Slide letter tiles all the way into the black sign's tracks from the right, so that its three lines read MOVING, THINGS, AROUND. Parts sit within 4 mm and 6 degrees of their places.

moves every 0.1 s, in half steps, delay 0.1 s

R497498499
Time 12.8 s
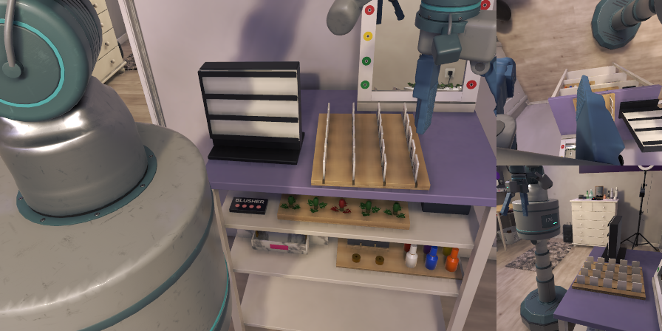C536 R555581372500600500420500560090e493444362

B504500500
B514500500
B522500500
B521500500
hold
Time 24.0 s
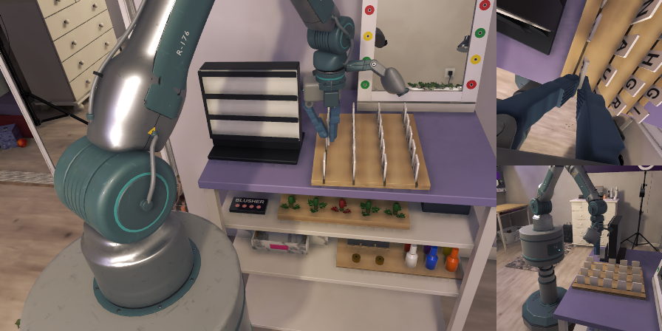C536 R536638463500600500600500495003e490508410

R520460502500464500500
R518462503500464500500
R516466503500464500500
R516466505500464500500
R513466506500464500500
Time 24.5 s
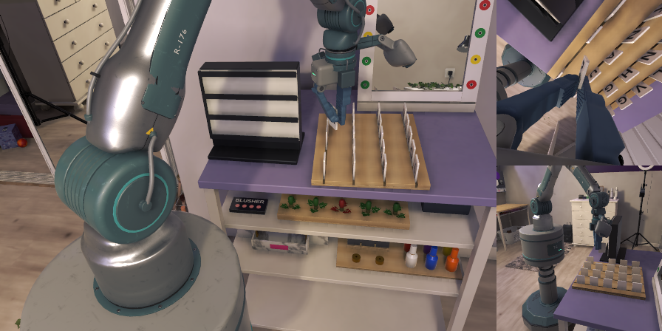C536 R542629464500600500596500529003e490506407

R508468506502464499500
R505468509502464499500
R503468510500464500500
R499472511500464500500
R497474509500464500500
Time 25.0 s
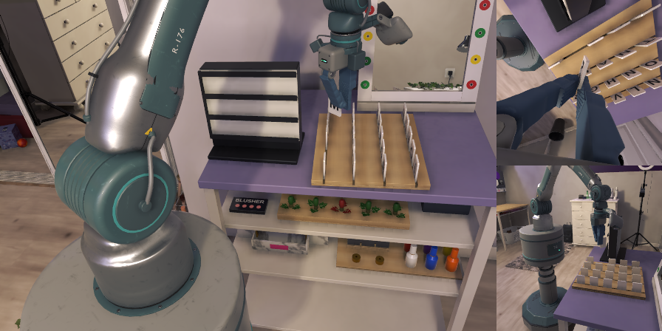C536 R544621466500600500583500556003e489505406

R495474510500464500500
R493476511501464502500
R490478514501464502500
R487480513500464500500
R487482513502464499500
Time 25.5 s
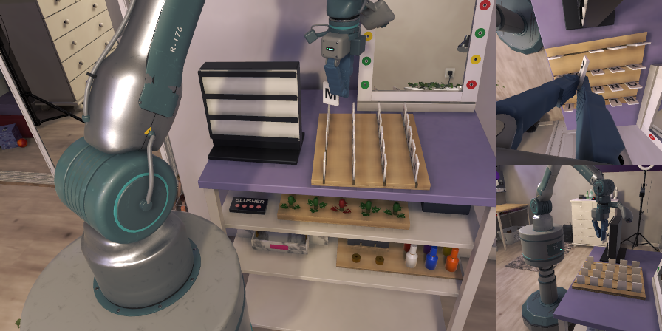C536 R543615469499600500556501583003e488504406

R483484512502464499500
R476486516500466500500
R468486519500472500500
R470492516500484500500
R474498511
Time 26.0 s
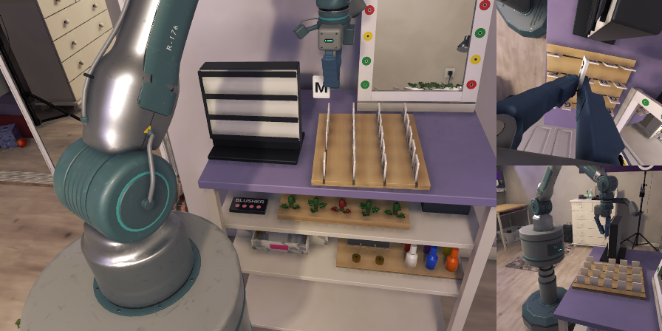C536 R538611474500600500528500596003e484503407

R487500504501500502500
R494498500
hold
hold
hold
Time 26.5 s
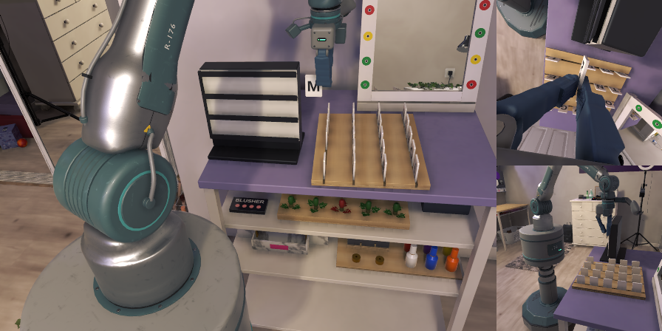C536 R535611475499600500526500597003e483502407

R495498497
R491498499
R489498499499502498500
R489498499
R488498502500500500500
R488498502
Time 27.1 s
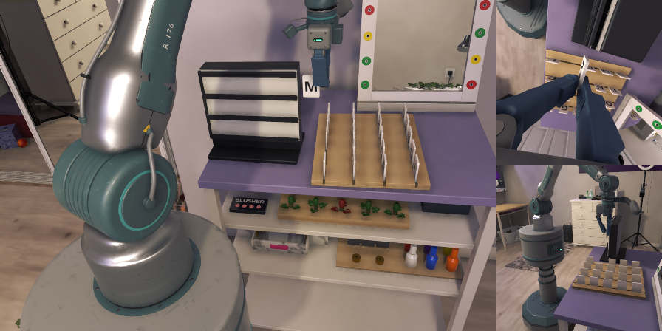C536 R533611475500600499526500596003e482502407

R490496501
R489496499
R487496500
R488498502
R488498502
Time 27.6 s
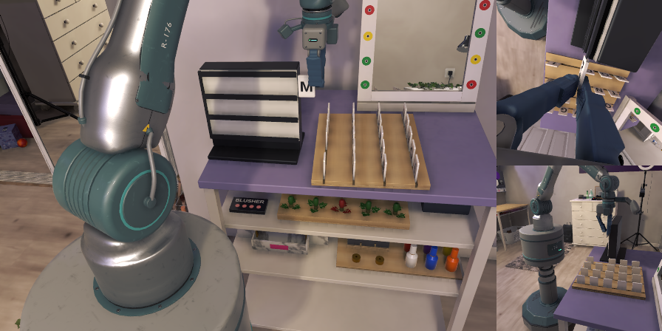C536 R530611476500600500526500597003e481501407

R490498501
R489498499
R489498499
R487498500
R487496500
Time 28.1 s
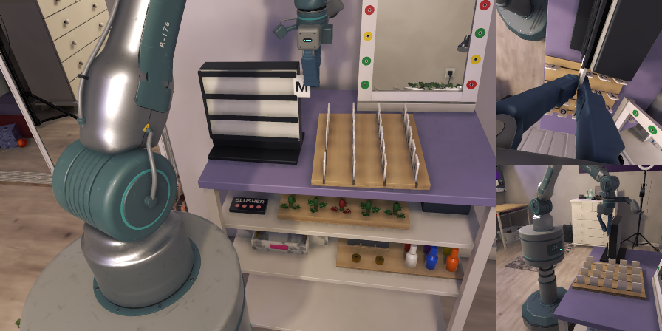C536 R527611477500600500526500597003e480501407

R488498502
R488498502
R490498501
R489498499
R489498499
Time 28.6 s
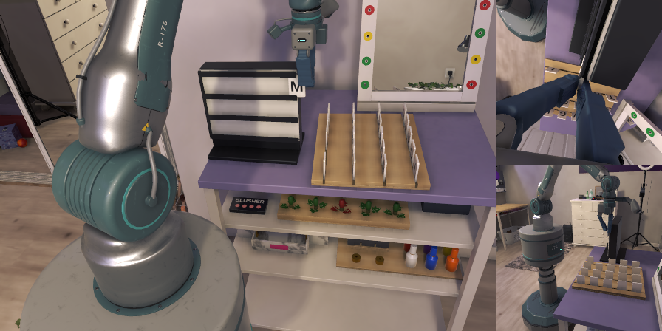C536 R524611478500600500526500597003e478500408

R489498499
hold
R496496499
hold
R499498498
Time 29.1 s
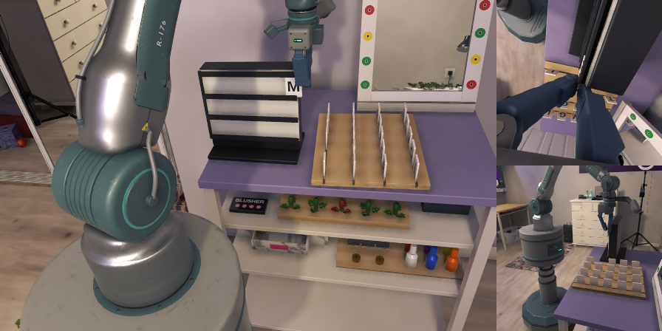C536 R523611478500600500526501597003e477500408

hold
hold
hold
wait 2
R499498498500500500512
hold
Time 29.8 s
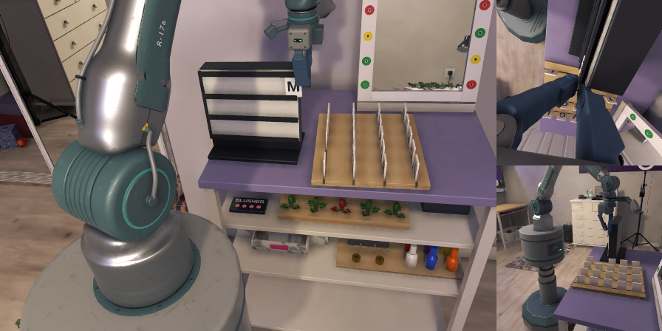C536 R523611478500600500526500597003e477500408

hold
hold
R505496496
R514492498
R525482498
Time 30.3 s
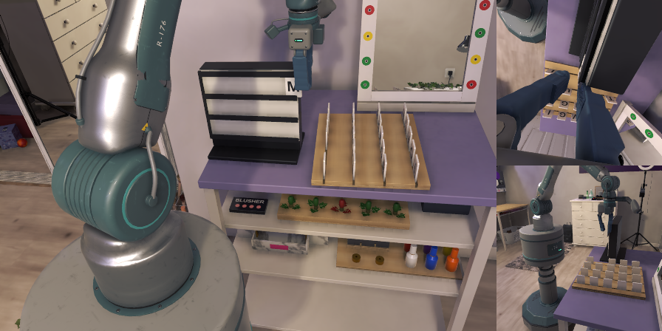C536 R523611478500600500526501597018e478500408

R532472496500502500500
R534462493500510500500
R534454493502522499500
R535458499500532500500
R538472507499536498500
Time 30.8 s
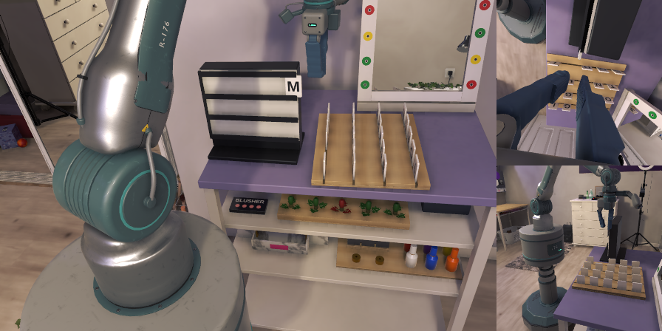C536 R532602477499600500537500593018e480500406

R541490516499538498500
R540502521500538500500
R535512522500538500500
R529522524499538498500
R520528523499538498500
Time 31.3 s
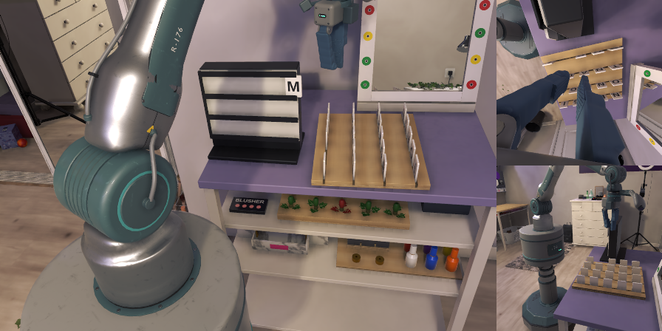C536 R543603482499600500567501575018e486506410

R514534523502538499500
R509538520502538499500
R504540520499538498500
R499542517499538498500
R497542516499536498500
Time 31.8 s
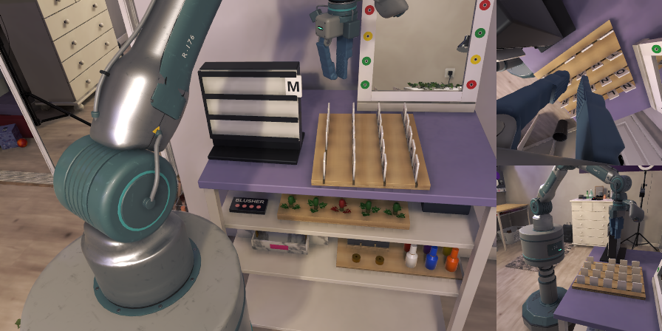C536 R546613488500600499589501546018e491513417

R496540514502536499500
R494542513502538499500
R492542509500538500500
R490542508500538500500
R490542508500538500500
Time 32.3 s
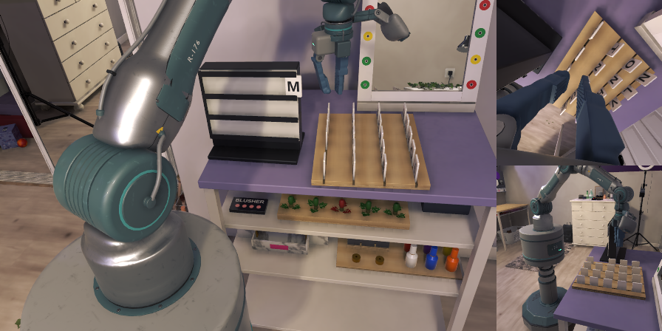C536 R544625492500600500599500513018e493519422

R487542504499538498500
R487548504499534498500
R487556504500526500500
R490554503500516500500
R494540500
